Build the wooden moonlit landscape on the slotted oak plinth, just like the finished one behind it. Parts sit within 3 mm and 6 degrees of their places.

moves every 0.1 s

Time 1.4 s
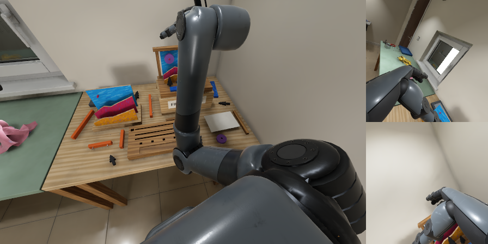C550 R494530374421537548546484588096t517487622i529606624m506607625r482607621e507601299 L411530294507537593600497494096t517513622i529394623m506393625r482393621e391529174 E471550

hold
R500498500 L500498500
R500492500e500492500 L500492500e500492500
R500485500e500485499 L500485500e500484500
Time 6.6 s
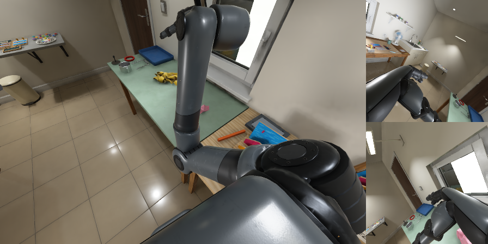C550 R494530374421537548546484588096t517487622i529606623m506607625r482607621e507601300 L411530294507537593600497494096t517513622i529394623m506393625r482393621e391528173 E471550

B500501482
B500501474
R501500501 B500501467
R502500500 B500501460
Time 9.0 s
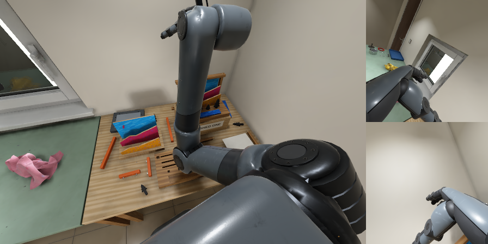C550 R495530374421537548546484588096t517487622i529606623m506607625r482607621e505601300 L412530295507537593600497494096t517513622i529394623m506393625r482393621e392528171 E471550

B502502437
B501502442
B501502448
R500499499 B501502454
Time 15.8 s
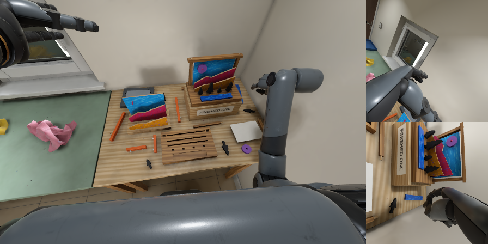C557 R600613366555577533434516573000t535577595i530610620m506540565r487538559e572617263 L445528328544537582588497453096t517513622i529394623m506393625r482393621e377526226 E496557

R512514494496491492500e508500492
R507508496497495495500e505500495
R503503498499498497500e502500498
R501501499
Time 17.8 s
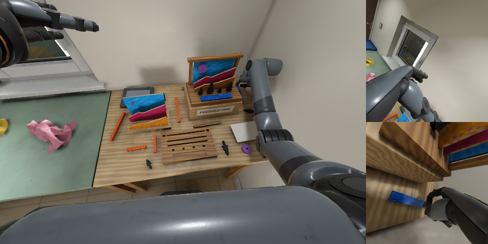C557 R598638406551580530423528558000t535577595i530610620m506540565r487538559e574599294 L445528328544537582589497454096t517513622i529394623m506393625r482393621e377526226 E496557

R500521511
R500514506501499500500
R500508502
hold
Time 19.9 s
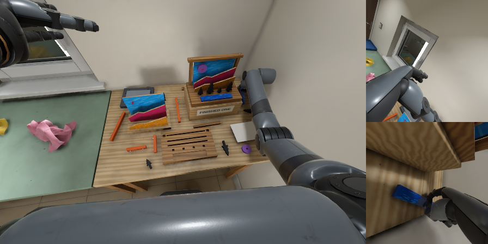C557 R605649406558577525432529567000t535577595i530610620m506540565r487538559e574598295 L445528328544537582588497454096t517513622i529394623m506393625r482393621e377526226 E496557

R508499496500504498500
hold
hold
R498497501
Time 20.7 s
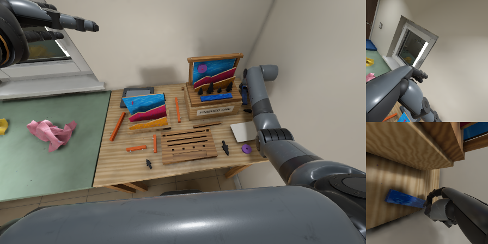C557 R606642406560576523435530570000t535577595i530610620m506540565r487538559e574599294 L445528328544537582588497454096t517513622i529394623m506393625r482393621e377526226 E496557

hold
hold
hold
R500490499500501500500
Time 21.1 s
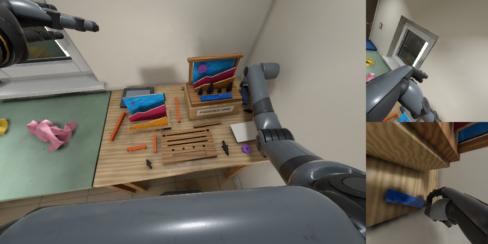C557 R606641405560576523435530570000t535577595i530610620m506540565r487538559e575599294 L445528328544537582588497454096t517513622i529394623m506393625r482393621e377526226 E496557

R499480496501502500500
R501475486502504501500
R503477473502505501500e498517480
R506486462502507501500
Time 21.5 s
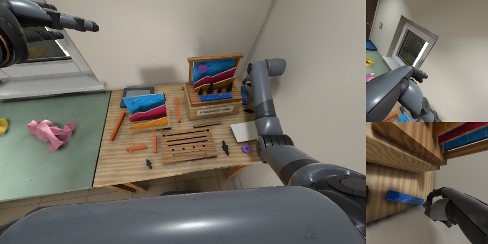C557 R607631399561576522438528574000t535577595i530610620m506540565r487538559e575603289 L445528328544537582588497454096t517513622i529394623m506393625r482393621e377526226 E496557

R507497455503509501500
R509509454503510501500
R509518456503509501500
R507524466502507500500
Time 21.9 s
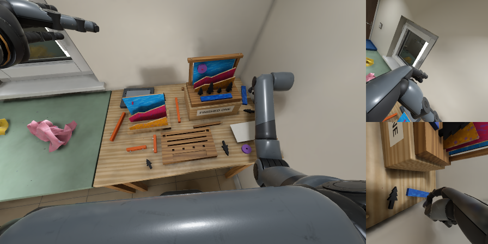C557 R609633382562577518447523582000t535577595i530610620m506540565r487538559e573614272 L445528328544537582588497454096t517513622i529394623m506393625r482393621e377526226 E496557

R505526477502506500500e498511473
R503522488501504500500e506505481
R501516495500502500500e506502490
R501509499
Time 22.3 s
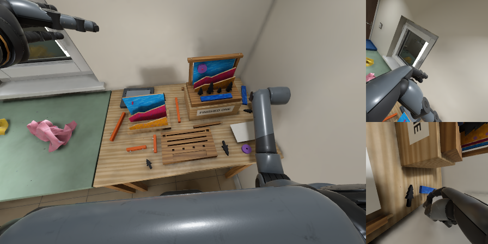C557 R611643374563576515453521586000t535577595i530610620m506540565r487538559e574617263 L445528328544537582588497454096t517513622i529394623m506393625r482393621e377526226 E496557

hold
hold
hold
R500503500
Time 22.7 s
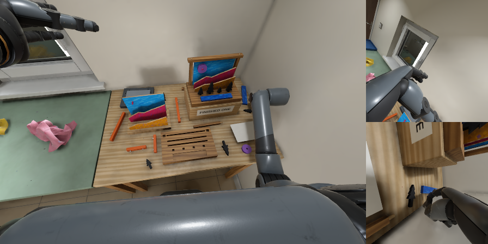C557 R611644374563576515453521586000t535577595i530610620m506540565r487538559e574617263 L445528328544537582588497454096t517513622i529394623m506393625r482393621e377526226 E496557

R500507500500500499500
R500510500
R500511500
R500509500
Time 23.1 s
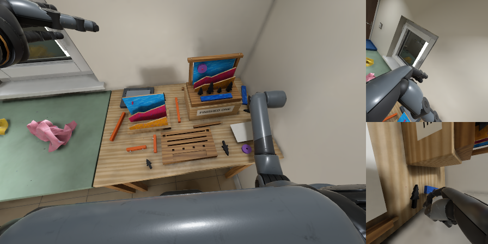C557 R611649374563576515454522586000t535577595i530610620m506540565r487538559e573617262 L445528328544537582588497454096t517513622i529394623m506393625r482393621e377526226 E496557

R499506500
R497503501500499502500
R494501502500498503500
R493500503500498504500
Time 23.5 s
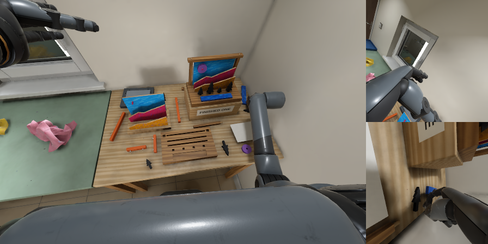C557 R610650374561578516451520585000t535577595i530610620m506540565r487538559e573617263 L445528328544537582588497454096t517513622i529394623m506393625r482393621e377526226 E496557

R493501504500499504500
R493501504500499503500
R492501504500498504500
R493501504500498504500
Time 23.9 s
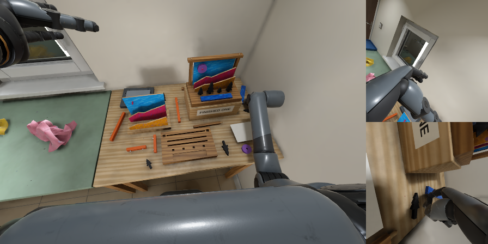C557 R606651376556581518448517584000t535577595i530610620m506540565r487538559e573617264 L445528328544537582588497454096t517513622i529394623m506393625r482393621e377526226 E496557

R493501505500499504500
R493501505500499504500
R494501505500498504500
R494501505500498503500
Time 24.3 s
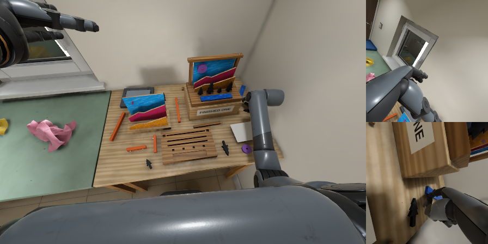C557 R603651378551584519446515583000t535577595i530610620m506540565r487538559e573616266 L445528328544537582588497454096t517513622i529394623m506393625r482393621e377526226 E496557

R493501505500498503500
R493501505500499504500
R494500505500499504500
R494500506500498504500
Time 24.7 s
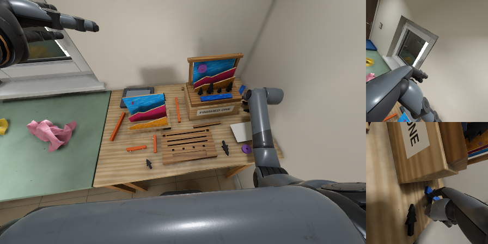C557 R600652381546587519443512581000t535577595i530610620m506540565r487538559e573616268 L445528328544537582588497454096t517513622i529394623m506393625r482393621e377526226 E496557

R494501506500498504500
R494501507500499504500
R494501507500499503500
R494501507500498503500
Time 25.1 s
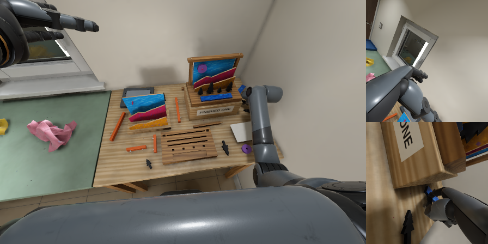C557 R597652384541589520441509580000t535577595i530610620m506540565r487538559e573615271 L445528328544537582588497454096t517513622i529394623m506393625r482393621e377526226 E496557

R494501506500498504500
R495501507500498504500
R495501507500499504500
R497501504
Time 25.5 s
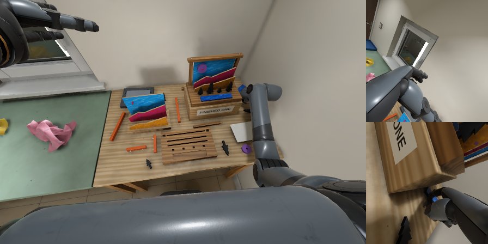C557 R595653386535591521439506579000t535577595i529609621m506540565r487538559e573613274 L445528328544537582588497454096t517513622i529394623m506393625r482393621e377526226 E496557

R499500501
R501497499
R502493497
R503484497
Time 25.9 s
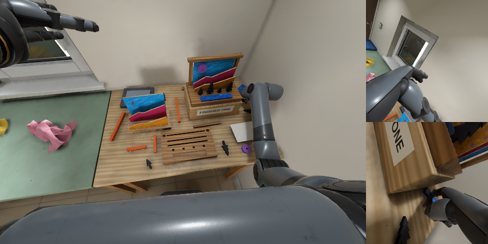C557 R595652386535591521439505579000t535577595i530610620m506540565r487538559e573613274 L445528328544537582588497454096t517513622i529394623m506393625r482393621e377526226 E496557

R503478498
R501484499
hold
hold
hold
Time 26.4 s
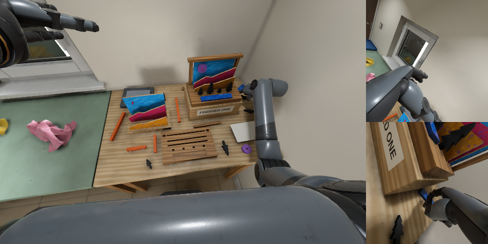C557 R596645385535591521439505579000t535577595i530610620m506540565r487538559e574613274 L445528328544537582588497454096t517513622i529394623m506393625r482393621e377526226 E496557

R502492499500500498500
R504483496499500496500
R508478489498501492500e501501496
R513478482497501489500
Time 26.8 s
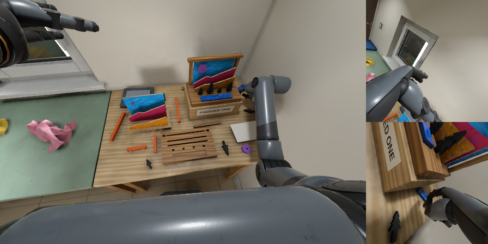C557 R598639383541589520440511579000t535577595i530610620m506540565r487538559e575613273 L445528328544537582588497454096t517513622i529394623m506393625r482393621e377526226 E496557

R517482477497502486500
R521488475497502485500
R522497473496502485500
R521504474496502485500
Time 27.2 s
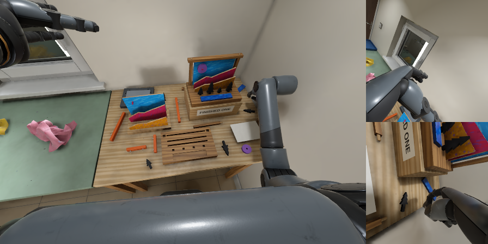C557 R607634372560579514446527580000t535577595i530610620m506540565r487538559e578615266 L445528328544537582588497454096t517513622i529394623m506393625r482393621e377526226 E496557

R517513478497502486500
R513518484497502489500
R507518491498501493500
R504514496499500496500
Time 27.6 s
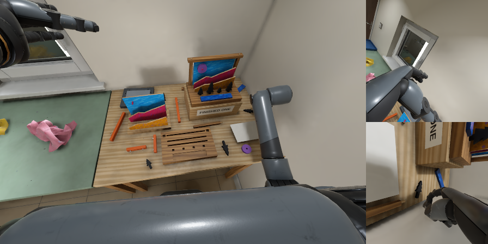C557 R613640365572568510453538580000t535577595i530610620m506540565r487538559e580616258 L445528328544537582588497454096t517513622i529394623m506393625r482393621e377526226 E496557

R501508499499500498500
hold
hold
hold
R499503500
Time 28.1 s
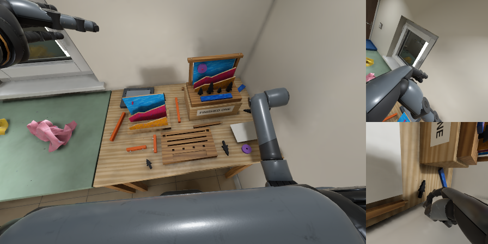C557 R614642365574567509454540580000t535577595i530610620m506540565r487538559e580617258 L445528328544537582588497454096t517513622i529394623m506393625r482393621e377526226 E496557

R499506500501501500500
R499510500
R500511499
R500509499
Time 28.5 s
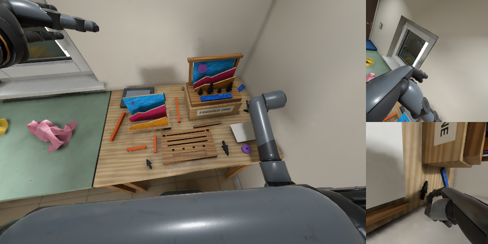C557 R613645365574567509455539580000t535577595i530610620m506540565r487538559e579617257 L445528328544537582588497454096t517513622i529394623m506393625r482393621e377526226 E496557

R499507499
R492504496
R485501492
R485499491
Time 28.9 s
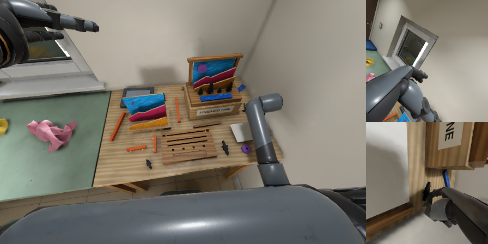C557 R611648363574567509455539580000t535577595i530610620m506540565r487538559e577618254 L445528328544537582588497454096t517513622i529394623m506393625r482393621e377526226 E496557

R489499493
R494500497
R499500500
R502497501
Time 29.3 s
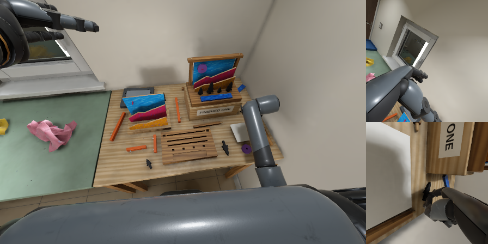C557 R607647361574567509455539580000t535577595i530610620m506540565r487538559e576619253 L445528328544537582588497454096t517513622i529394623m506393625r482393621e377526226 E496557

R503493502
R500487503501499502500
R496483505501499505500e498500507
R493480508502499508500
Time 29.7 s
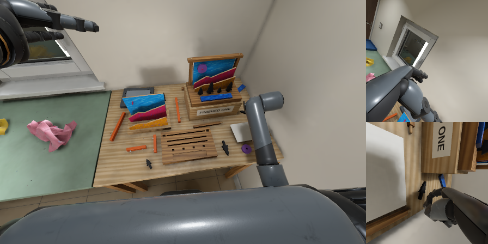C557 R607642362571569511453536580000t535577595i530610620m506540565r487538559e576618255 L445528328544537582588497454096t517513622i529394623m506393625r482393621e377526226 E496557

R492482512504498510500
R492488516505497512500
R492497517505497514500
R492504518505497515500
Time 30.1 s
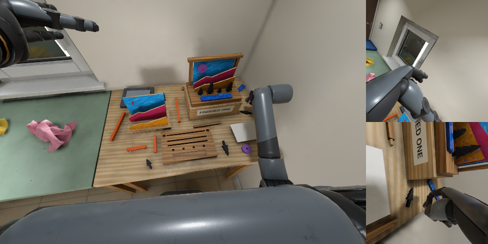C557 R603638369557580518444522580000t535577595i530610620m506540565r487538559e576617260 L445528328544537582588497454096t517513622i529394623m506393625r482393621e377526226 E496557

R492508517505497515500
R493508515505497513500
R494508513504498511500
R496506510503498508500
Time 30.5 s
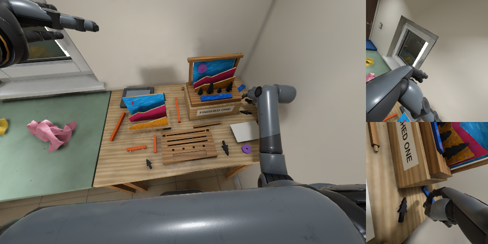C557 R599641375542588525439507579000t535577595i530610620m506540565r487538559e575616263 L445528328544537582588497454096t517513622i529394623m506393625r482393621e377526226 E496557

R497504506502499505500
hold
R499501500501500501500
R500500500
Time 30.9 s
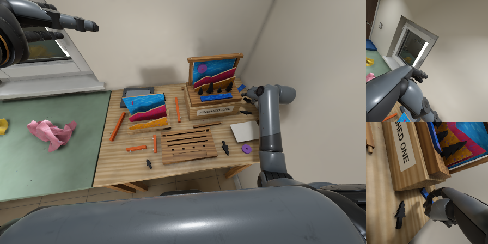C557 R598642378535589527437501578000t535577595i530610620m506540565r487538559e575616264 L445528328544537582588497454096t517513622i529394623m506393625r482393621e377526226 E496557

hold
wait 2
Rt500499502
Rt499485515i500499501m500501502r500500501
Rt493453530i499497503m500501505r500500503
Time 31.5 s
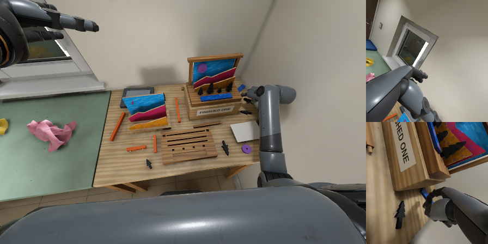C557 R598642378535589528437500578000t535574599i530610621m506540565r487538559e575616264 L445528328544537582588497454096t517513622i529394623m506393625r482393621e377526226 E496557

Rt488427527i500496503m500502507r500501505
Rt485428512i500496502m500501506r500501505
Rt488452499m500502505r500502504
Rt493475495m500502504r500502503
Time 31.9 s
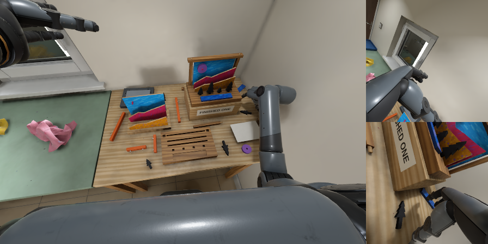C557 R598643378535589528437500578060t520497624i529606623m506542572r487539565e575616264 L445528328544537582588497454096t517513622i529394623m506393625r482393621e377526226 E496557

Rr500501502
Rt498496499
R500499500t499510502i499491502
R500495500t499516501i498485502
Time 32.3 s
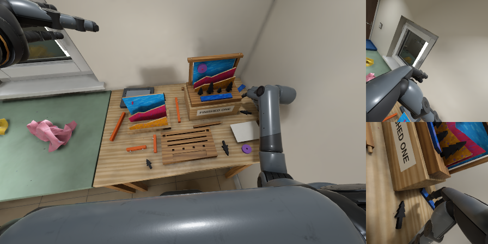C557 R598643378535589528437500578071t517487622i529605624m506544575r487540567e575616264 L445528328544537582588497454096t517513622i529394623m506393625r482393621e377526226 E496557

R499490502t500516497i499485499
R499487506t500511493i499489495
R499485510500500501500t500511486i499490488
R498487514499500502500t500512487i499489486
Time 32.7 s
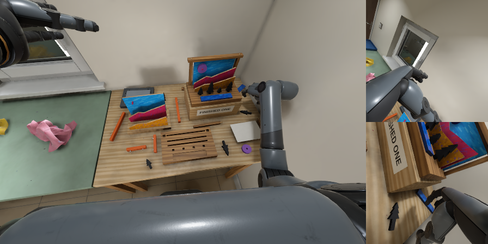C557 R597637380535590528437500578039t517509617i527584620m506544575r487540567e576615267 L445528328544537582588497454096t517513622i529394623m506393625r482393621e377526226 E496557

R497491518t500511491i499490489
R496494521500500501500t500508497i499493497
R497497521500500501500t501505498i500495497m500500499r500500499e497491521
R497500522500500502500t500502499i500497499m500501500r500501500
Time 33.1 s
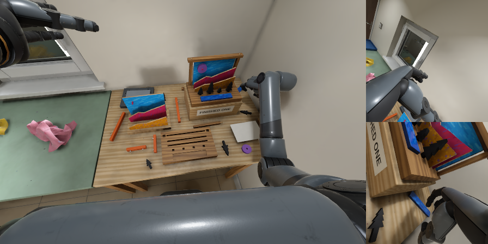C557 R596634387533591527437500578023t517520608i526574610m506544575r487540567e576611276 L445528328544537582589497454096t517513622i529394623m506393625r482393621e377526226 E496557

R496502522t500502499i499495498m500500499
R497504521500500501500t500497501i500500501m500500501r500500501
R497506520500500501500t500499500i500499500
R496507520500500502500t500506499i499494498m500500498r500500498
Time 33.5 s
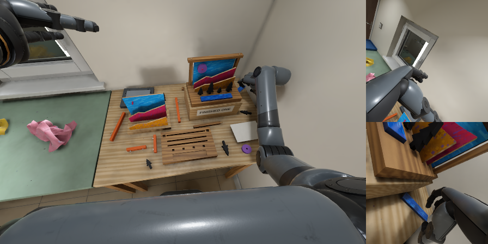C557 R595636397531591526438499578021t517520607i526571609m506544575r487541567e575607284 L445528328544537582589497454096t517513622i529394623m506393625r482393621e377526226 E496557

R496508520t500502500i500499500m500500499r500500499
R497510519500500501500i500502501m500500501r500499500
R497512518500500501500i500503502m500500501r500500501
R497513517500500501500m500500501r500500501
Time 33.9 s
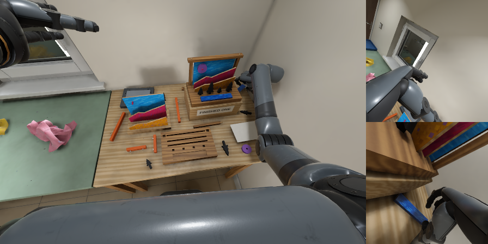C557 R593640406529592526438498578018t517523607i526570609m506544575r487540566e575601292 L445528328544537582589497454096t517513622i529394623m506393625r482393621e377526226 E496557

R497514515500500501500
R498516513500500501500
R498517512501500501500
R499516508501500501500
